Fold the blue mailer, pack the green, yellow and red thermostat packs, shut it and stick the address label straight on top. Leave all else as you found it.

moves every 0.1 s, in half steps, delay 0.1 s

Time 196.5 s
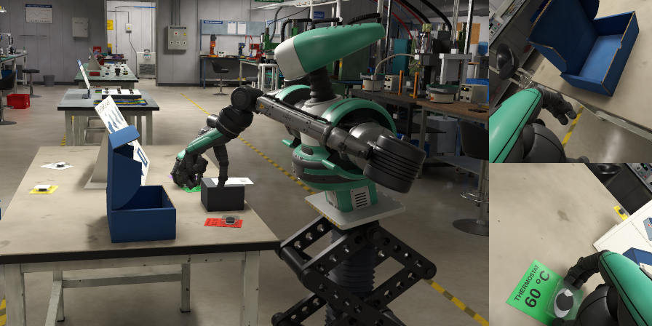C512 R458620737500600500412500453046t515515624i523576625m506576625r490540560l479539555e550542782 L481581578503600500593498464052t515487624i524420625m506420626r490460566l478461559e573557531

R502474499
R499448498r500501498l500501498
R497424492
R493410480500502500500
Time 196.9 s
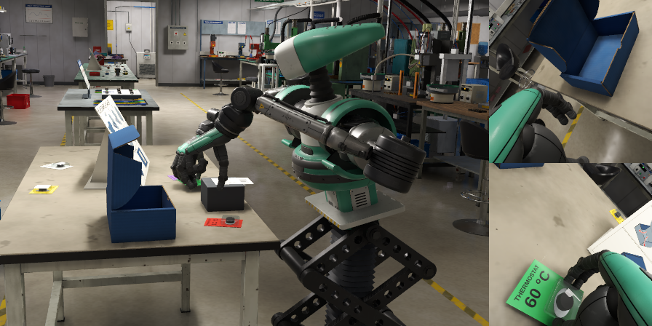C512 R458613737500600501412500453046t515515624i523576625m506576625r490541558l479540552e552541782 L481581578503600500593497464052t515487624i524420625m506420626r490460566l478461559e573557531

R488408459500504500500r499501499l500501499
R483420434498506501500
R480444412500506500500
R478464396500506500500r500501499e404540509
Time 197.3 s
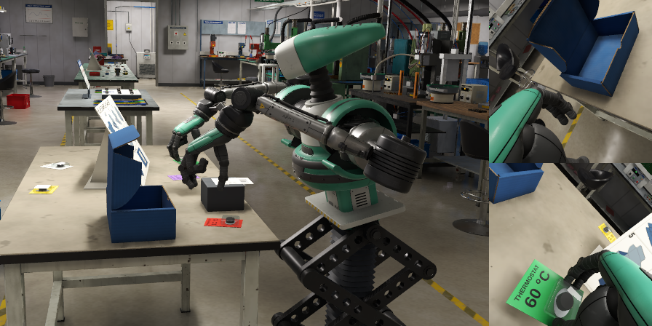C512 R455595726500600501410500456046t515515624i523576625m506576625r490542557l478541551e550541782 L481581578502600500593498464052t515487624i524420625m506420626r490460566l478461559e573557531

R480476387500506500500
R481484386498506501500
R487492387
R490496385500504500500
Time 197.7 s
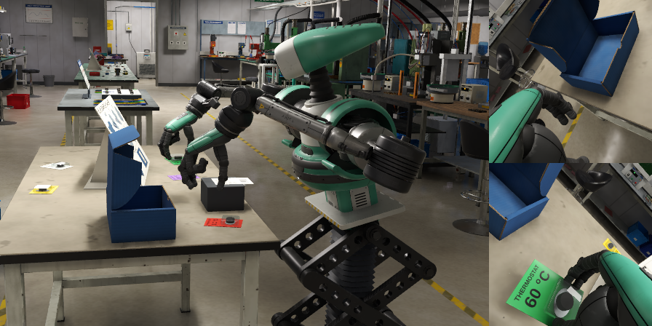C512 R451591703500600501408500460046t515515624i523576625m506576625r490543556l478541551e527551783 L481581578503600500593497464052t515487624i524420625m506420626r490460566l478461559e573557531

R496500383500506500500
R502502384500506500500e375568416
R506504383500504500500e391550408
R509504384500504500500
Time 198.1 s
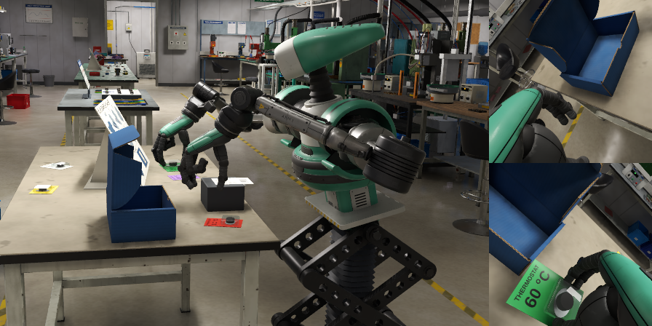C512 R450591680500600501407500464046t515515624i523576625m506576625r490543556l478541551e499568769 L481581578503600499593497464052t515487624i524420625m506420626r490460566l478461559e573557531

R511506383500504500500
R509508384500504500500
R506508383498504501500
R500510385498506501500
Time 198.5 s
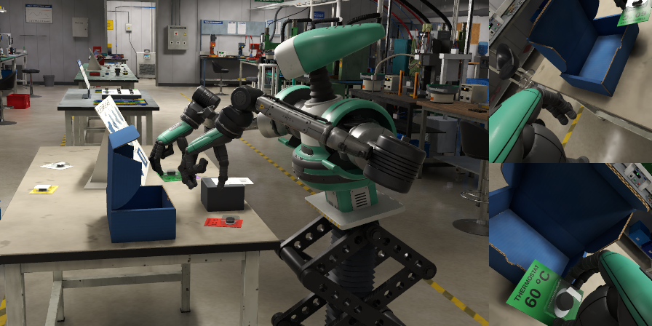C512 R452592655500600501406501467046t515515624i523576625m506576625r490543556l478541551e480575746 L481581578503600499593497464052t515487624i524420625m506420626r490460566l478461559e573557531

R490510388500506500500e464498389
R474510394500506500500e474490396
R451512402500506503500e483490407
R436512416498504501500e491490421
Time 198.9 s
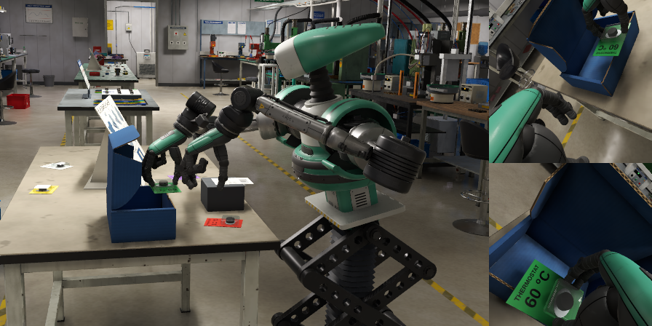C512 R448595632501600501404501471046t515515624i523576625m506576625r490543556l478541551e472575722 L481581578503600499593497464052t515487624i524420625m506420626r490460566l478461559e573557531

R433510432498504501500
R443508454
R470504477
hold
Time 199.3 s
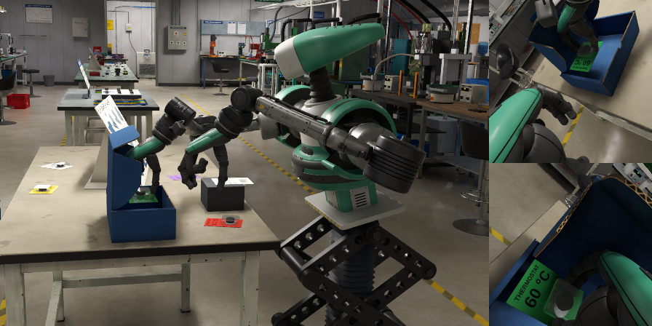C512 R436597619500600501403501474046t515515624i523576625m506576625r490543556l478541551e471573707 L481581578503600500593497464052t515487624i524420625m506420626r490460566l478461559e573557531

hold
hold
hold
R498524501
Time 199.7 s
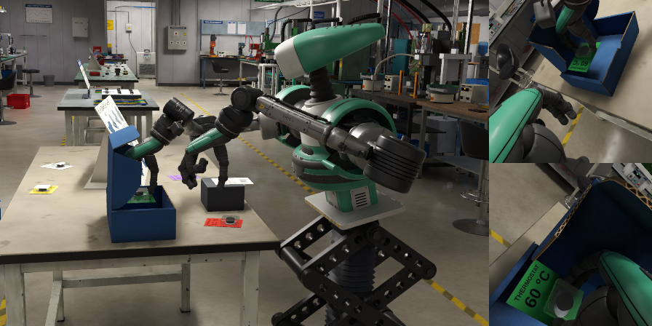C512 R436597619500600501404500474046t515515624i523576625m506576625r490543556l478541551e471573707 L481581578503600500593498464052t515487624i524420625m506420626r490460566l478461559e573557531

R498550501
R501572502
R501578502
R501572502e507526510
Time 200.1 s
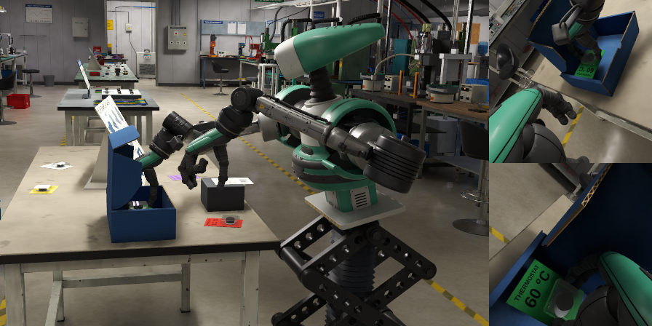C512 R436608619500600501404500474046t515515624i523576625m506576625r490543556l478541551e472577708 L481581578503600500593497464052t515487624i524420625m506420626r490460566l478461559e573557531

R500554500
R500536500t501509499i500496500r500501500
R501524502
R501512502
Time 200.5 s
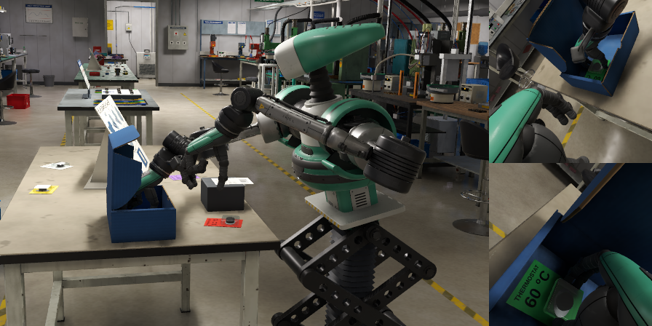C512 R436619619500600501404500474046t515515624i524576626m506576625r490543556l478541551e473582710 L481581578503600500593498464052t515487624i524420625m506420626r490460566l478461559e573557531

hold
R500502500
hold
Rt501507499i500496499m500496499
Rt500502500i500499500m500499500
Rt500499500i500501500m500501500
Rt500499500i500502500m500502500
Rt500498500i500503500m500502500
Rt500498500i500503500m500503500
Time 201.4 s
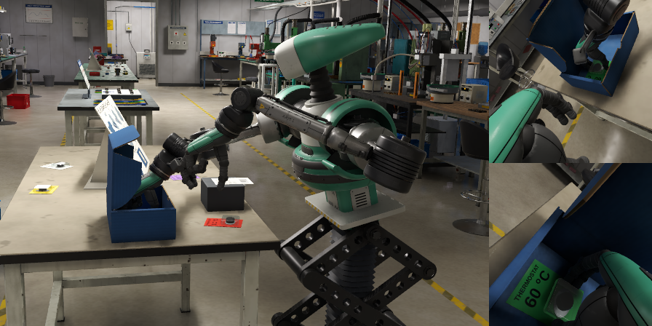C512 R436619619500600500404500474050t515513624i524577625m506578625r490543556l478541551e474583710 L481581578503600500593498464052t515487624i524420625m506420626r490460566l478461559e573557531

Rt500495500i500508500m500506500r500499501l500499501
Rt500495500i500510500m500509500r500500503l500499504
Ri500510500m500509500r500499504l500499503
Ri500503500m500508500r500499503l501499506
Ri500499500m500501500r500497504l501499504
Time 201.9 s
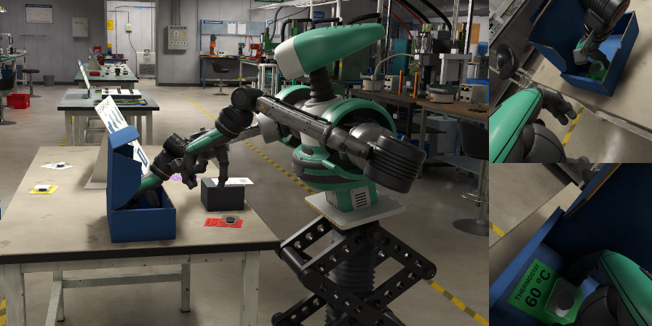C512 R436620619500600500404500474063t515509624i524587625m506586625r490543559l478540554e474583710 L481581578503600500593498464052t515487624i524420625m506420626r490460566l478461559e573557531

Rm500499500r500498504l501499504
Ri500498500m500497500r500498503l500500502
Rr500500502
Rr500500502
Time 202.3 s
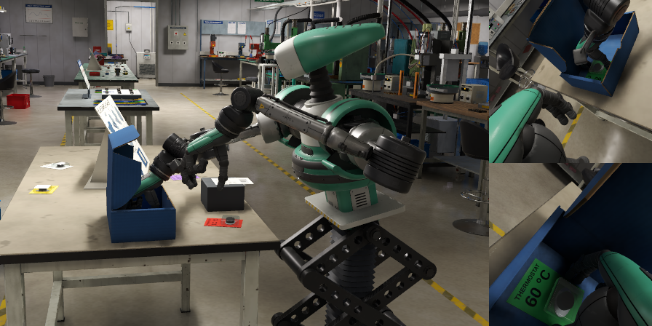C512 R436620619500600500404500474064t515508624i524586625m506587625r490540564l479539559e474583710 L481581578503600500593498464052t515487624i524420625m506420626r490460566l478461559e573557531

R500494500
R500468500
R502436499
R502408499
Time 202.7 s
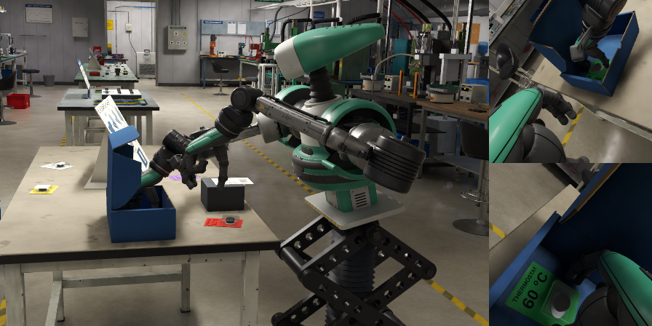C512 R435615619500600500404500474063t515508624i524585625m506586625r490540565l478539559e473582710 L481581578503600500593497464052t515487624i524420625m506420626r490460566l478461559e573557531

R506398501e488454489
R534414513e491462504
R564438526e495480518
R584460539e498496528
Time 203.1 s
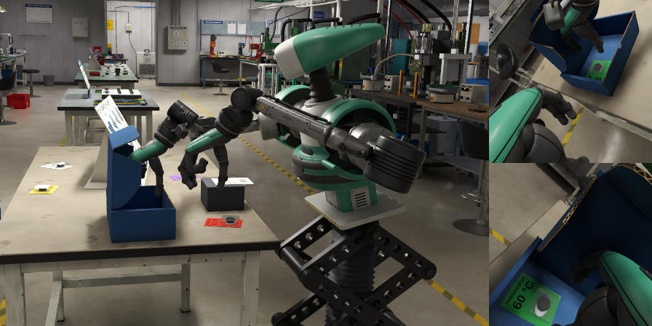C512 R440597621500600500404500474063t515508624i524585625m506586625r490540565l478539559e471574709 L481581578503600500593498464052t515487624i524420625m506420626r490460566l478461559e573557531

R588472548e501502536
R574476568502494499500e502490562
R555472586502488499500e506476589 L500498500
R537474601500480497500e516482611
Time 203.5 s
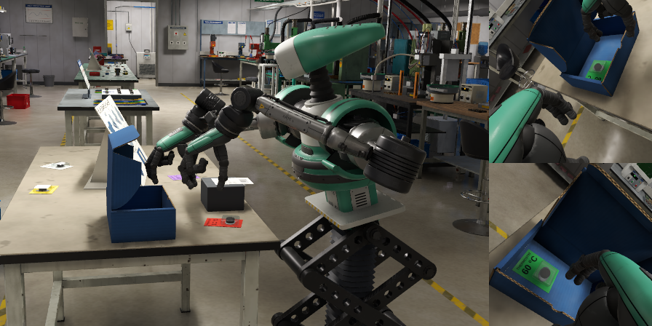C512 R456590633499600500404499471063t515508624i524585625m506586625r490540565l478539559e471573717 L481581578502600500593498464052t515487624i524420625m506420626r490460566l478461559e573557531

R523478609500474497500
R508480612500472497500
R500482612502470499500
R493486612502468499500
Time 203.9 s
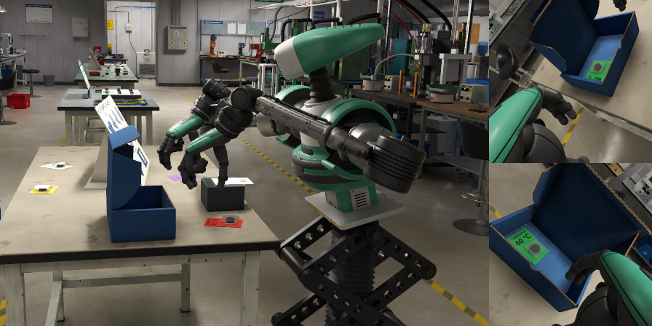C512 R460586655499600500411499454063t515508624i524585625m506586625r490540565l478539559e477571742 L481581578503600500593498464052t515487624i524420625m506420626r490460566l478461559e573557531

R488488611502468499500
R483490612500468497500
R481490609499468498500
R480490597500472500500
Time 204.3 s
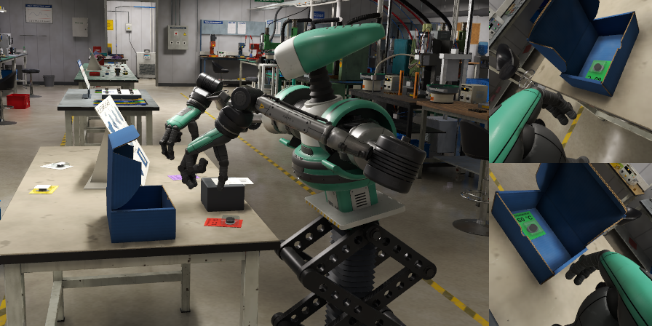C512 R457583678500600500424500435063t515508624i524585625m506586625r490540565l478539559e496567767 L481581578502600500593498464052t515487624i524420625m506420626r490460566l478461559e573557531

R481492581500476500500
R489496547500486500500
R495500518
hold
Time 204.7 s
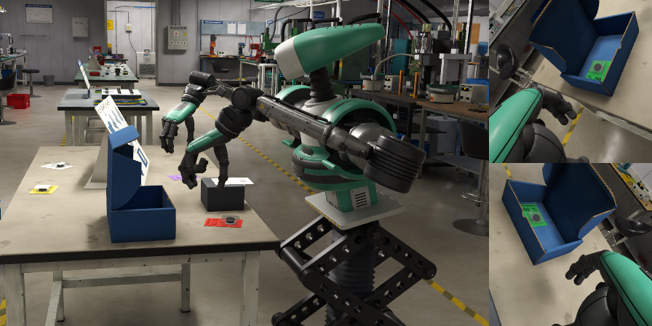C512 R454582692500600500434500425063t515508624i524585625m506586625r490540565l478539559e513559778 L481581578502600500593498464052t515487624i524420625m506420626r490460566l478461559e573557531

hold
B500500501
B499497508
B498491521
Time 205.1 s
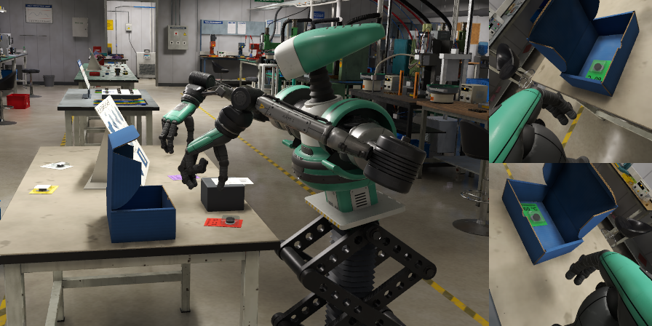C512 R454582692500600500434500425063t515508624i524585625m506586625r490540565l478539559e513559778 L481581578503600500593497464052t515487624i524420625m506420626r490460566l478461559e573557531

B497485536
B496479549
B494474561
B494471569
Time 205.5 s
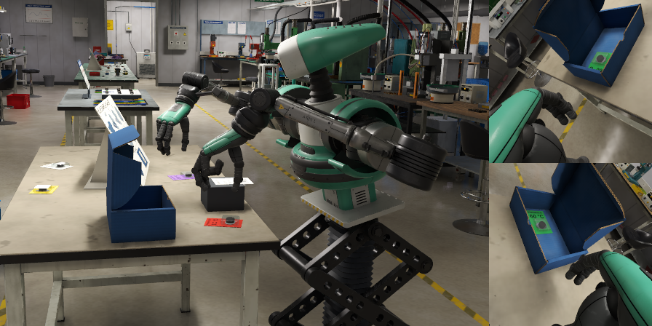C512 R451582684500600500443500418063t515508624i524585625m506586625r490540565l478539559e502559778 L491581575503600500597498475052t515487624i524420625m506420626r490460566l478461559e585557537

B494470574
B494469575
B494470573
B495472568
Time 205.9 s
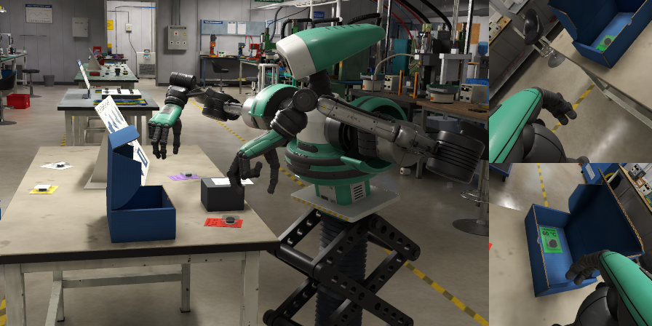C512 R448582670500600500462500407063t515508624i524585625m506586625r490540565l478539559e479559772 L511581572502600501600498496052t515487624i524420625m506420626r490460566l478461559e610557555

B496475559
B496480548
B497486534
B498493518
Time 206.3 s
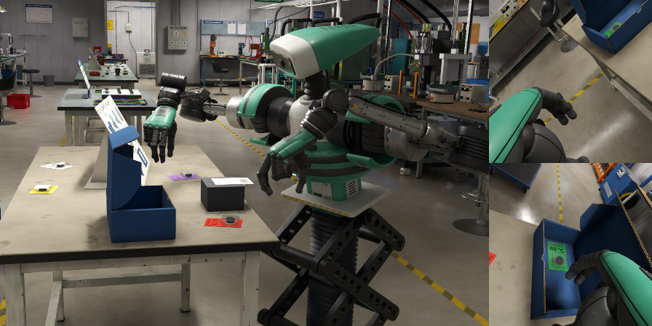C512 R447582660500600500478500403063t515508624i524585625m506586625r490540565l478539559e460559764 L525581572502600501599498512052t515487624i524420625m506420626r490460566l478461559e628557573

hold
hold
hold
hold
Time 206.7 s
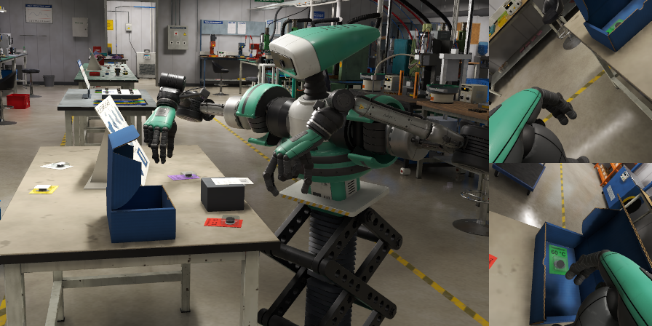C512 R448582658500600500479500402063t515508624i524585625m506586625r490540565l478539559e457559762 L527581572502600501599498514052t515487624i524420625m506420626r490460566l478461559e631557576

hold
R491508529501510504500t500498500i500502500m500502500
R481518557503520508500
R471524577502528510500
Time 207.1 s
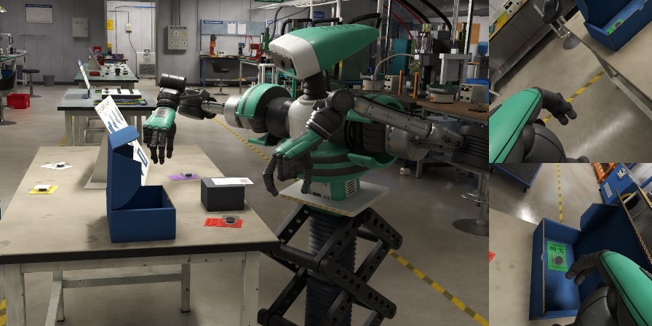C512 R446584662498600501475500403065t515507624i524586625m506587625r490540565l478539559e458558765 L527581572502600501599497514052t515487624i524420625m506420626r490460566l478461559e631557576

R461524581504532512500
R451520573506534513500
R443516562508534514500
R428514548509534516500
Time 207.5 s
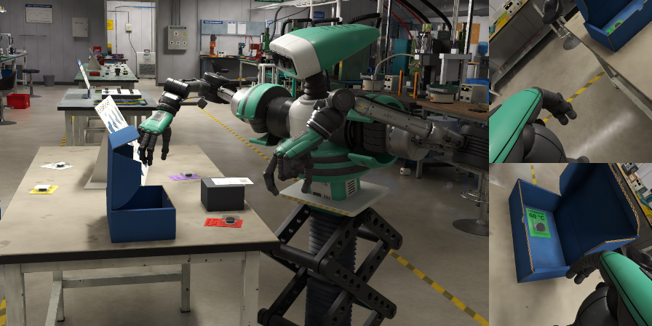C512 R437588677490599505453500412067t515506624i524587625m506588625r490540565l478539559e474544778 L527581572502600501599498514052t515487624i524420625m506420626r490460566l478461559e631557576

R416510537511534516500
R405508528513532515500
R396508522512530514500
R395508520512530514500
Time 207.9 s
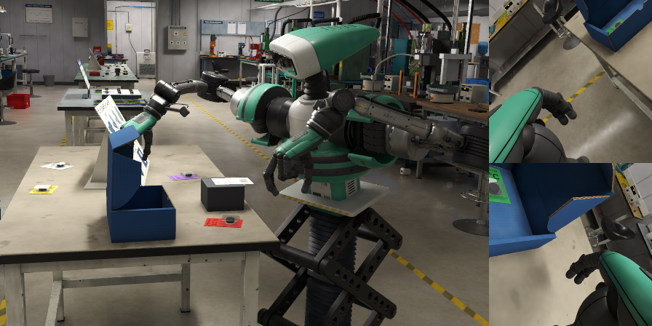C512 R419591685482597516434500425067t515506624i524587625m506588625r490540565l478539559e474543777 L527581572502600501599498514052t515487624i524420625m506420626r490460566l478461559e631557576

R395508520512532511500
R395510525511534509500
R396514529511534509500
R395514532511534509500
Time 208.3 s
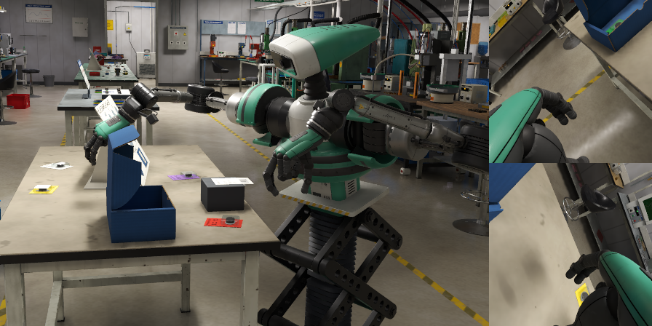C512 R397592691481594528418501442067t515506624i524587625m506588625r490540565l478539559e463553769 L527581572502600501599498514052t515487624i524420625m506420626r490460566l478461559e631557576

R396514534510534508500e458560444
R396514534511534505500e461554437
R398516532508534504500
R401520533507536503500
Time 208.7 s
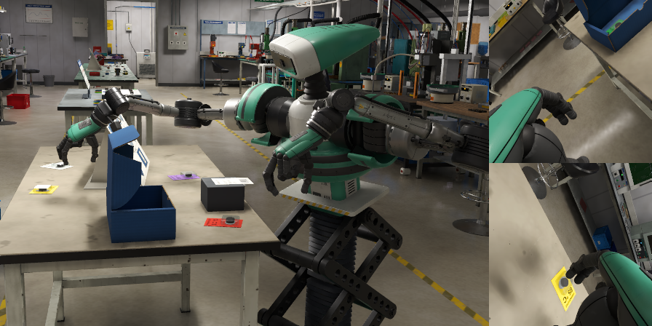C512 R375595699485591539407500464067t515506624i524587625m506588625r490540565l478539559e454565758 L527581572502600501599498514052t515487624i524420625m506420626r490460566l478461559e631557577

R402524534507536503500
R408530533504536502500
R417538531501536502500
R432540528498532501500
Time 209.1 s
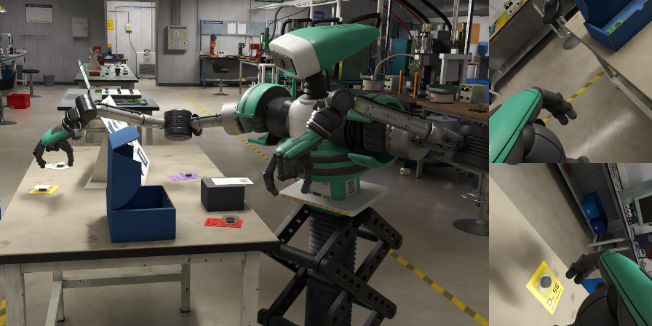C512 R355601706496590544400501490067t515506624i524587625m506588625r490540565l478539559e447573742 L527581572502600501599498514052t515487624i524420625m506420626r490460566l478461559e631557577

R447536522498526501500
R472522512500516503500
R491508501
hold
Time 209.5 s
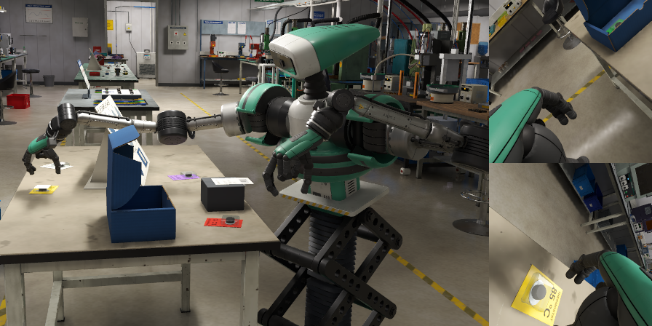C512 R346607711503590544400500507067t515506624i524587625m506588625r490540565l478539559e444572727 L527581572502600501599497514052t515487624i524420625m506420626r490460566l478461559e631557577

hold
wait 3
R502498499
hold
hold
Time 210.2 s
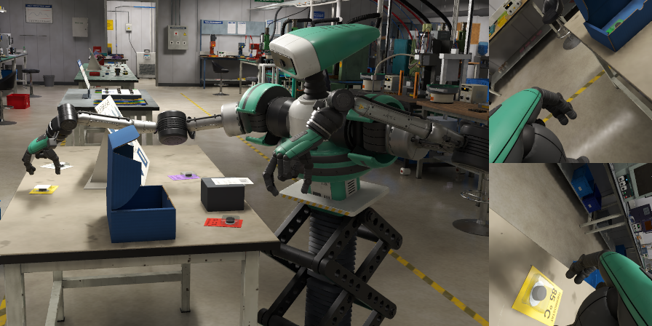C512 R346607710502590544400500506067t515506624i524587625m506588625r490540565l478539559e444573727 L527581572502600501599497514052t515487624i524420625m506420626r490460566l478461559e631557577

R500500500
hold
R496512501494500499500
R490534502488500501500
R488548504488500501500
R492546503493500500500
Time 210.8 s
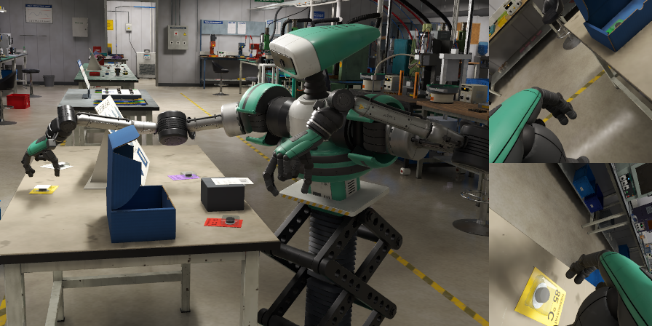C512 R345610710502592540400500507067t515506624i524587625m506588625r490540565l478539559e444573727 L527581572502600501599498514052t515487624i524420625m506420626r490460566l478461559e631557577

R498536501
R502528499
R502518499
R500508500
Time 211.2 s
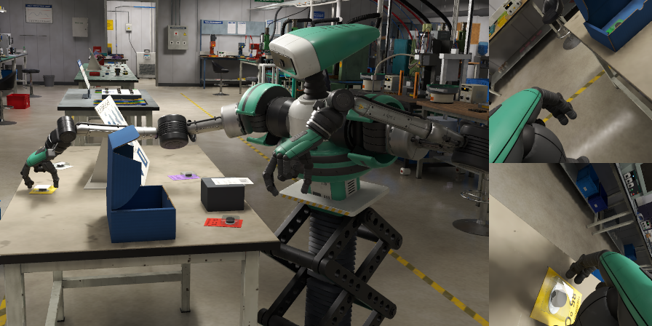C512 R344618710503593537400500507067t515506624i524587625m506588625r490540565l478539559e445576727 L527581572502600501599497514052t515487624i524420625m506420626r490460566l478461559e631557577

hold
R501500502
hold
hold
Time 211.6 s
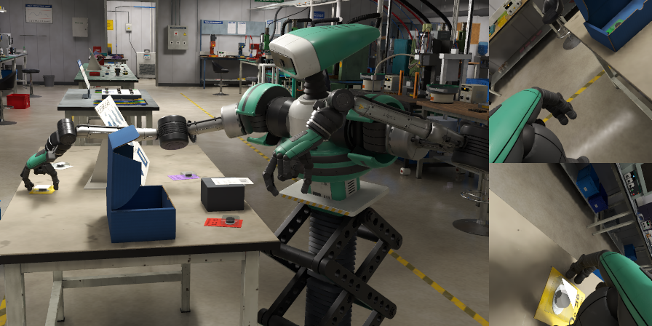C512 R344620710502593537400500506067t515506624i524587625m506588625r490540565l478539559e445576726 L527581572502600501599498514052t515487624i524420625m506420626r490460566l478461559e631557577

hold
Rt500503500i500498500m500497500
Rt500505500i500495500m500495500
Rt500505500m500495500
Rt500505500i500495500m500495500
Rt500504500i500495500m500495500
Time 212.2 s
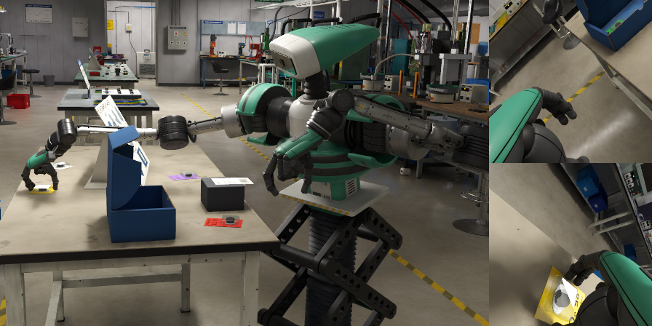C512 R344620710502593537400500507059t515510624i524584625m506583625r490540565l478539559e445576727 L527581572502600501599497514052t515487624i524420625m506420626r490460566l478461559e631557577

Rt500504500i500495500m500495500
Rt500504500i500495500m500495500
Rt500504500i500495500m500495500
Rt500501500i500499500m501500500
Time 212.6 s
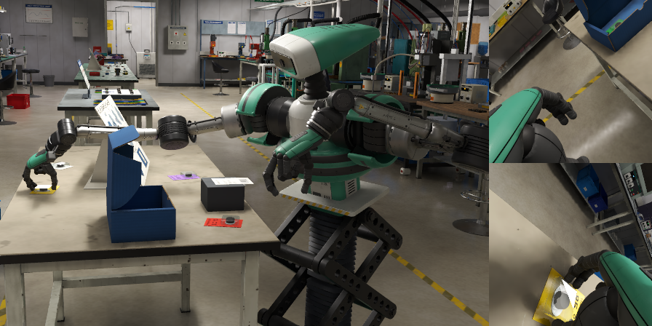C512 R344620710502593537400500507050t515514624i524578626m506578625r490540565l478539559e445576727 L527581572502600501599498514052t515487624i524420625m506420626r490460566l478461559e631557577

Rt500506500i500498500m500499500l501500499
Rt500510499i500497499m500497499r500500497l501500497
hold
Ri500494499m500495499r500500497
Rr500500497l500500498
Rl501500498
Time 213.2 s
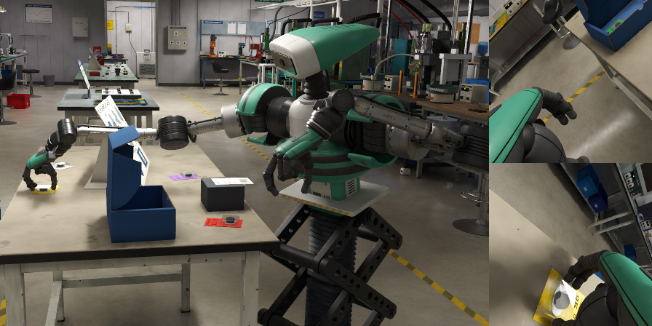C512 R344620710502593537400500507048t515515624i524578625m506577625r490540562l479539556e445576727 L527581572502600501599498514052t515487624i524420625m506420626r490460566l478461559e631557577

R500496500t501509499r500500497l501501498
R500480500r500500497l500501498
R502458499
R511434495503494500500r500501498l500500498
R524422488504486499500e501480536
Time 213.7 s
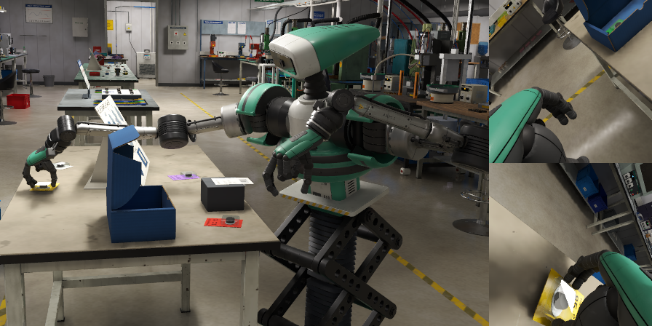C512 R344616710503593537400500507048t515515624i524578625m507577625r490540559l479540553e445575727 L527581572502600501599497514052t515487624i524420625m506420626r490460566l478461559e631557577

R544426479507476500500
R564436470510468500500r499501499l500501499
R582450464507464500500
R592458465502464499500
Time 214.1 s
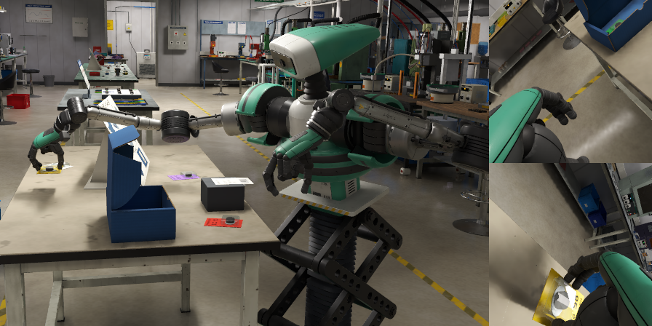C512 R353601706495591542400499491048t515515624i524578625m507577625r490541557l479540552e446573738 L527581572502600501599497514052t515487624i524420625m506420626r490460566l478461559e631557577

R602468468498464497500t501509499r500502499l500501499
R607474469495466496500
R610478469495468496500
R610480469495470496500
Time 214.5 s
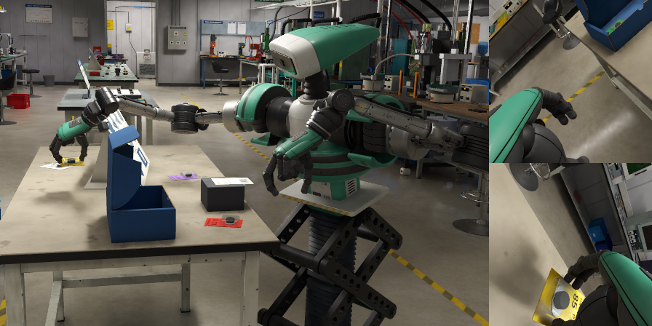C512 R373594699485591540406499465048t515515624i524578625m507577625r490542556l478542551e453568755 L527581572502600501599497514052t515487624i524420625m506420626r490460566l478461559e631557577

R612484468494470495500
R611484466493468493500
R611482466493466493500e541442542
R609480467494466495500
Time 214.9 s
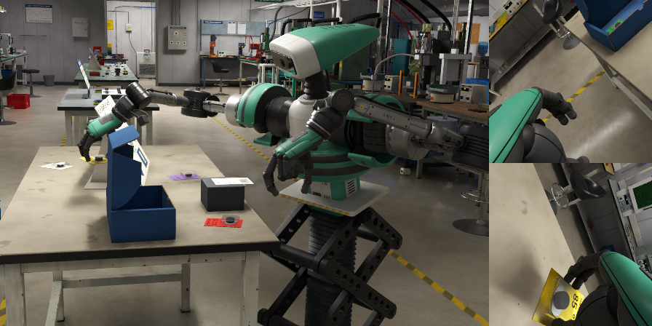C512 R395590692478592532416499445048t515515624i524578625m507577625r490543556l478542551e461555768 L527581572502600501599497514052t515487624i524420625m506420626r490460566l478461559e631557576

R608480466494466495500
R607482464495464493500
R606482463494464492500
R602482460495462493500
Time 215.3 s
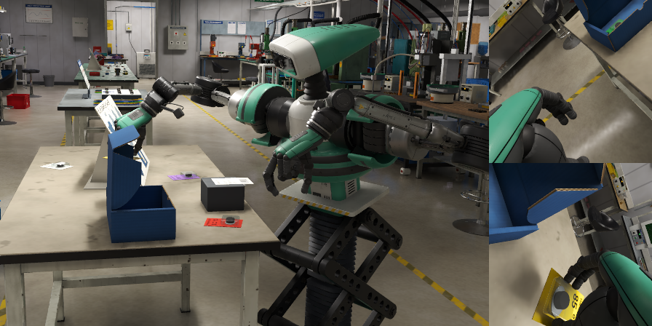C512 R418586685474594523433500426048t515515624i524578625m507577625r490543556l478542551e469546774 L527581572502600501599497514052t515487624i524420625m506420626r490460566l478461559e631557576

R590484454497462495500
R578488448498460497500
R566490444499460496500
R555492442499462498500
